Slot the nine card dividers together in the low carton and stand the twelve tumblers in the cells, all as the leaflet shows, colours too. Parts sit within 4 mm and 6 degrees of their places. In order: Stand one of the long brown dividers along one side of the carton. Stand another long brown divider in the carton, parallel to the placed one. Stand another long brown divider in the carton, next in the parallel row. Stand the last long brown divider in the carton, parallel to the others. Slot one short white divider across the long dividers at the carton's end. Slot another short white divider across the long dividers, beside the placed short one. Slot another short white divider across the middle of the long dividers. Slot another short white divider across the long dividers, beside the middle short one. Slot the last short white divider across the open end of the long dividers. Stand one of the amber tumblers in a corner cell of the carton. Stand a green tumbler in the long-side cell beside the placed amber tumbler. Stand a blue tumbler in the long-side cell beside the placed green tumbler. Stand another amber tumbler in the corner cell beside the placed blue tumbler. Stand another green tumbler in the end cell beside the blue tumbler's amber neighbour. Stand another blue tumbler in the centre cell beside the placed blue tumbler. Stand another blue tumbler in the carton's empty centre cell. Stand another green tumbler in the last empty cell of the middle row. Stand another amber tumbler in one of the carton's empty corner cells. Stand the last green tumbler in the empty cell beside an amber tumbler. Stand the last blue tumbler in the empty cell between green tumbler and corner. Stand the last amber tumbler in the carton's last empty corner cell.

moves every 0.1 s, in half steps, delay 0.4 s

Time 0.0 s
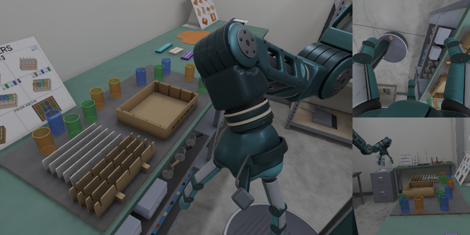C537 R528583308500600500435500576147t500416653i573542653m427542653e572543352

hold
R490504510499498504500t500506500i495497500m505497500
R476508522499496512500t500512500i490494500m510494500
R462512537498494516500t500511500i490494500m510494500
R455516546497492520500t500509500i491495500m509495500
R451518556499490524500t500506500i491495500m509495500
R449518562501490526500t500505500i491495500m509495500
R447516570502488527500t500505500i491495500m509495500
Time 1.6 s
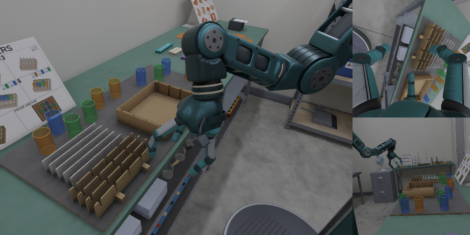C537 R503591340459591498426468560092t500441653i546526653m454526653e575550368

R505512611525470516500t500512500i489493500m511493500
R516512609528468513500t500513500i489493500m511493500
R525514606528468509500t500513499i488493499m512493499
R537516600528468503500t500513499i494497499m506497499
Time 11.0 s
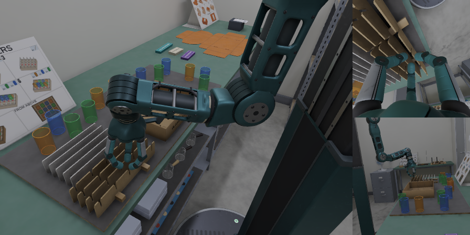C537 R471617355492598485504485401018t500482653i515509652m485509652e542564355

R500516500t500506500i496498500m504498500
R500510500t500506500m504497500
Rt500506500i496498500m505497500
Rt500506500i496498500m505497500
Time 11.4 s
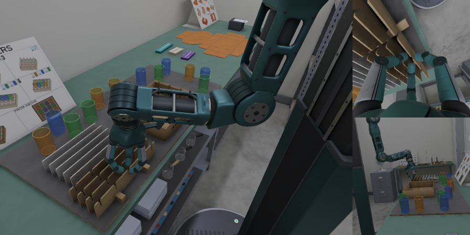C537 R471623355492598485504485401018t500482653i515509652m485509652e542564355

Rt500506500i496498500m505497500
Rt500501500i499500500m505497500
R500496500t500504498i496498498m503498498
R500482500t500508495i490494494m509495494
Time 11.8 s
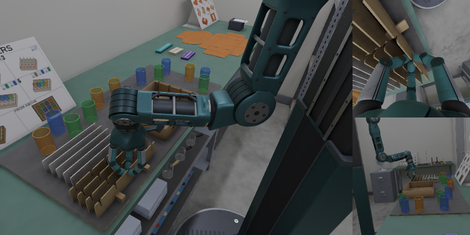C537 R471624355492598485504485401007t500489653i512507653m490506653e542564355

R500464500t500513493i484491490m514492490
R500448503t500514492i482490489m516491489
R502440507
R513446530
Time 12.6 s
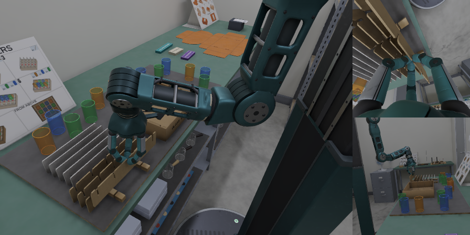C537 R472612356491598485504485401000t500493652i510506652m494504652e542564355

R548496603
R548500603
R547500605
R548500606
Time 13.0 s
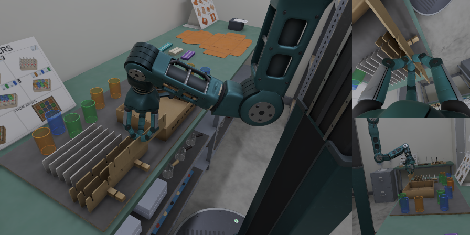C537 R480607374491598484504484401000t500493652i510506652m494504652e548564356

R548500606
R548502606
R547502605
R543500597
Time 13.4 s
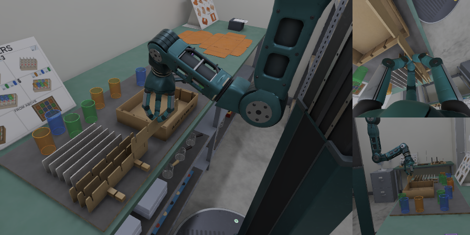C537 R489607394491598484504484401000t500493652i510506652m494504652e550564355

R538500586
R529500564
R519500542
R510500520
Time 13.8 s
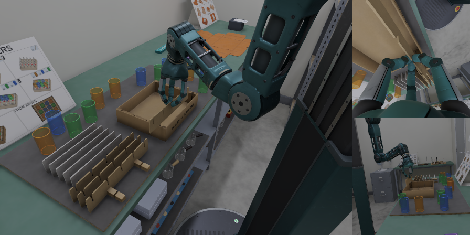C537 R501607419491598484504484401000t500493652i510506652m494504652e546564359

hold
hold
hold
hold
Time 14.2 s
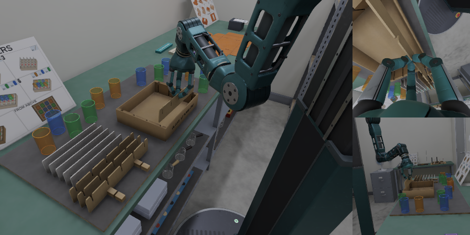C537 R506607431491598484504484401000t500493652i510506652m494504652e543563366

R500510500500498497500
R500520500499494494500
R498524499
R498526499
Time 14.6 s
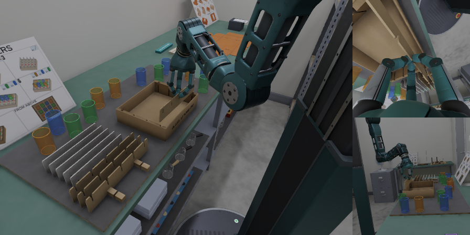C537 R506607431492598485504485401000t500493652i510506652m494504652e543563366

R501532498
R501538498
R500538500
R500532500
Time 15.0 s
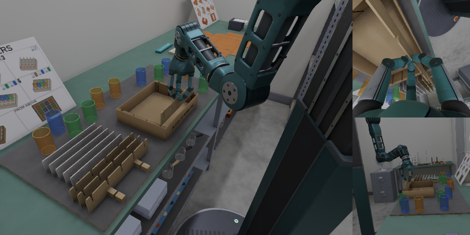C537 R506611431495599484506484401000t500493652i510506652m494504652e542563367

R500518500
hold
hold
hold
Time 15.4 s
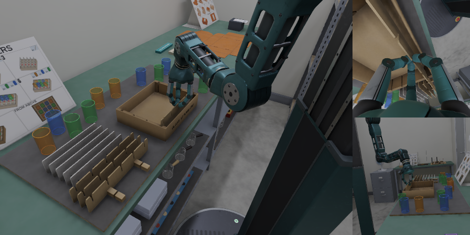C537 R507619431495599484506484401000t500493652i510506652m494504652e543563366

hold
Rt500506496i491495495m508495495
R500498500t500499500i499500500m501500500
Ri501500500m499500500
R500496500t500499500i501501500m498501500
R500496500t500498499i501501499
R500492500i502501499m498501499
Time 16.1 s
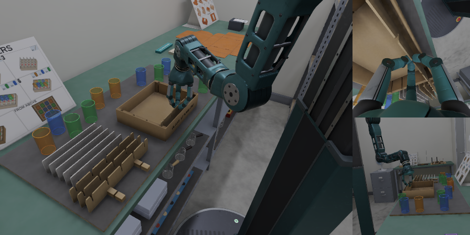C537 R507620431494599484506484401000t500493652i510506652m494504652e543563365

R498484499t500492500i505503499m494504500
R500472497t500495501i503502500m496502500
R496460492t500494501i504502501m494503501
R490456480t500497500i501501500
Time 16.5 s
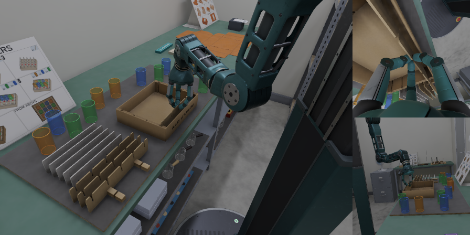C537 R507620431494599484506484401004t500491652i512507653m492505652e543563365

R474466455i499500500
R461480431
R452492417500502500500
R449498412
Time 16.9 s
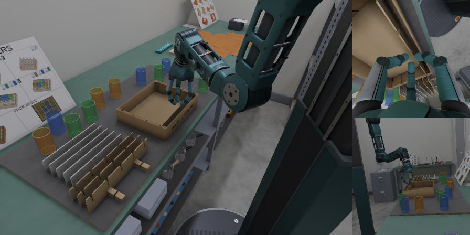C537 R506614430494599484506485401015t500485653i516509652m487507652e543563365

R448500409499500502500
R448500409
R450500410499502502500
R449500412
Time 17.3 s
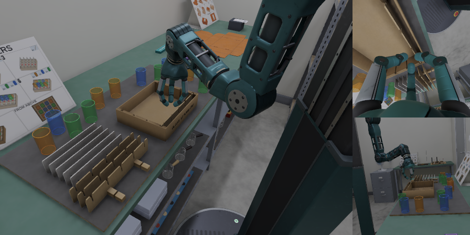C537 R499609417495599485505485401018t500483652i515509652m485509653e545564360

R447500410
R447500410498500503500
R448500409
R448502409
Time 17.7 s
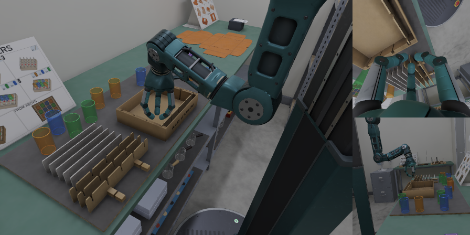C537 R488609398494599485505486401018t500483652i515509652m485509653e547564356

R449504412
R452508417
R462520437497502500500
R474534458
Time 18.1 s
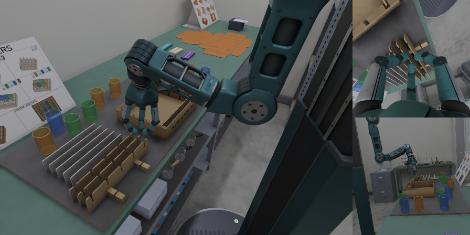C537 R476609378492599486504486401018t500483652i515509652m485509653e545564356

R488536479
R496530495
R500518500
R502506501
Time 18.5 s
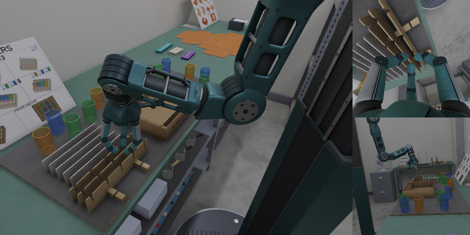C537 R466611361492599485504486401018t500483652i515509652m485509653e537563355

hold
hold
hold
R500514500
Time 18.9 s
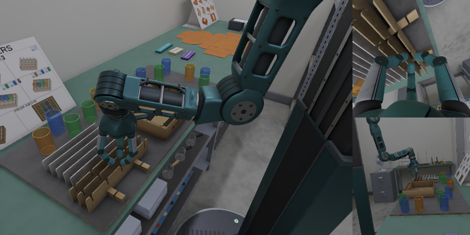C537 R465617358492598484503485401018t500483652i515509652m485509653e536563354

R500528500
R500530500
R499522502t500502500i498499500m503498500
R500516500t500504500i496498500m505497500
R500510500t500504500
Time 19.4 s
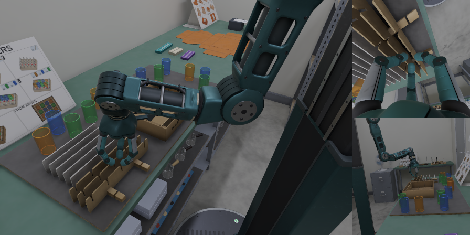C537 R465618358492598484504485401018t500483652i515509652m485509653e536563354

Rt500504500i496498500m505497500
Rt500504500i496498500m505497500
Rt500504500i496498500m505497500
Rt500504500i499500500m501499499
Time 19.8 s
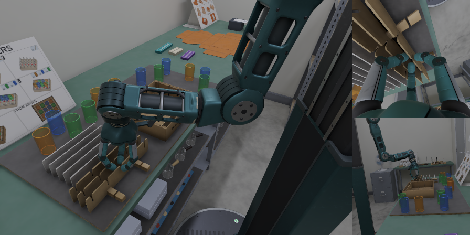C537 R465624358492598484504485401014t500484652i514508652m487508653e536563355

R500498500t500505500
R500486500t500505500i500500499
R500468500t500501499i497498498m502499499
R500452500t500504497i490494495m508495496
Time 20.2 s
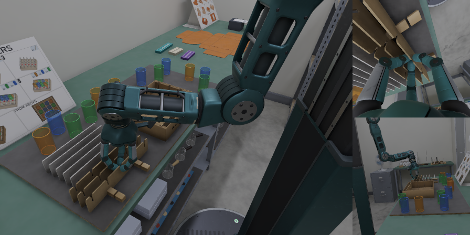C537 R465624358492598484503485401005t500489652i511506653m491505653e536563355

R502444504t500509494i484491491m514492492
R507450520t500512493i482490489m517490490
R514460541501498498500m515491490
R524472565
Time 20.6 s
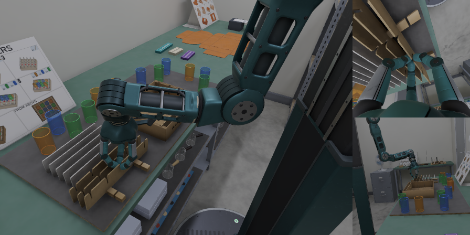C537 R465622358492598484503485401004t500492653i512507653m491505652e536563355

R531482586
R535490596
R535494596
R535496596501500498500
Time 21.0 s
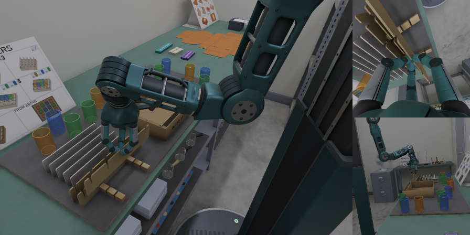C537 R467610363492598485504485401000t500493652i510506652m494504652e537563355

R535498596
R534500598501498498500
R536500599
R536500599
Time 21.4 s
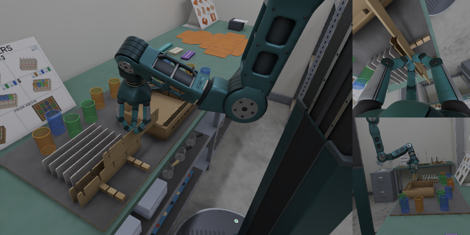C537 R474607382492598484504485401000t500493652i510506652m494504652e541564358

R534500598
R534500598
R535498596501498498500
R533500587
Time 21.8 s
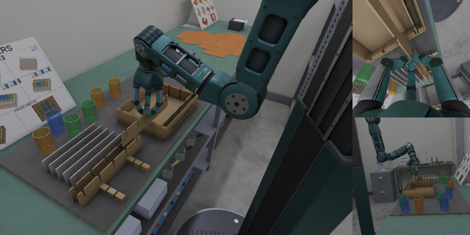C537 R481607403494598484505484401000t500493652i510506652m494504652e540563361

R527500575
R519500554
R514498535
R507498518
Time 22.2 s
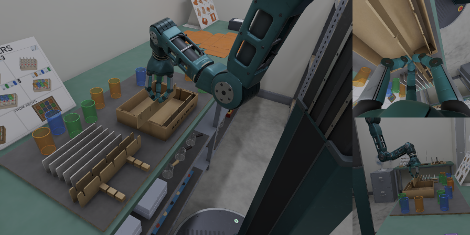C537 R489607425494598483506484401000t500493652i510505652m494504652e537562369

hold
R500500500
hold
hold
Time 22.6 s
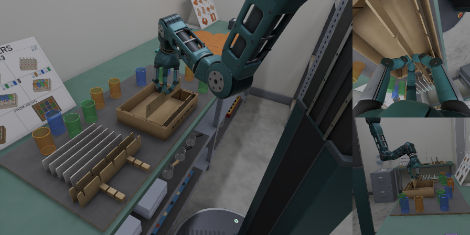C537 R494607437494598484506484401000t500493652i510506652m494504652e535560376

R498512499502502497500i484489490m515492490
R498522499503504492500i484489490m515492490
R500530497t501511494i484489490m515492490
R500534500t501511494i484489490m515492490
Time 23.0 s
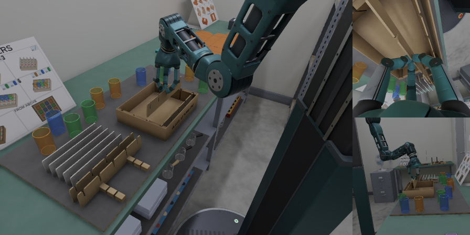C537 R494607438494599484506484401000t500493652i510506652m494504652e535560376

R500542500t501511494i484489490m515492490
R500546500t501511494i484489490m515492490
R500546500t501511494i484489489m515492490
R500538500t501511494i484489489m515492490
